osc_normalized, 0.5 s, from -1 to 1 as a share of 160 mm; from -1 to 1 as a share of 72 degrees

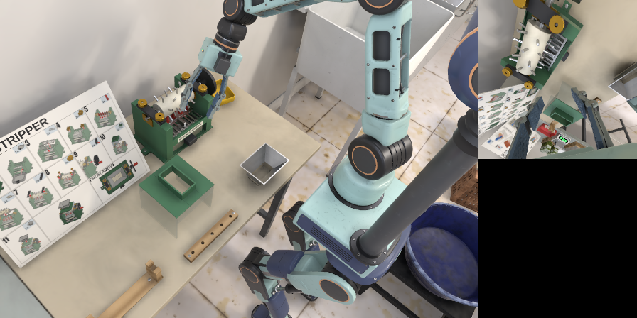R 483 128 981, 0 46 -89, -66 -67 -35, 68. Base. Camera -7 683 1749, 31 -52 -80, -75 -64 13

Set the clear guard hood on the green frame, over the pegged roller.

[-0.252, 0.451, -0.014, -0.161, -0.084, 0.226, 0.02, 0.000, 0.000, 0.000]
